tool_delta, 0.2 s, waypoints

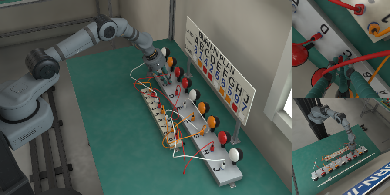R 96 1087 1303, 42 90 13, -85 44 -31, 17. Base. Camera 1945, -1 68 73, 100 2 0

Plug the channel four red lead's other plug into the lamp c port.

R499503505498500500491 B500500500
